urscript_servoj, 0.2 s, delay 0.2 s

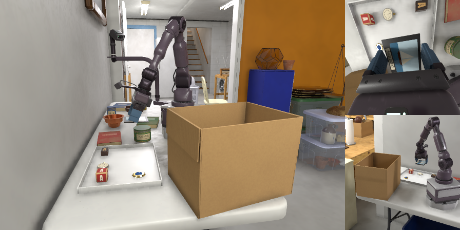R joints -23 23 -16 119 -28 27 -106, 396 10 200, 29 -27 -92, -66 -75 1, 81. Camera 1015 652 424, -79 -56 -24, -58 81 0
servoj([-0.4057, 0.3974, -0.2720, 2.0786, -0.4820, 0.4692, -1.8423])
rq_move(35)

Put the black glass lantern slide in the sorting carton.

servoj([-0.5293, 0.2929, -0.1839, 1.9443, -0.4467, 0.7572, -1.8059])
rq_move(51)
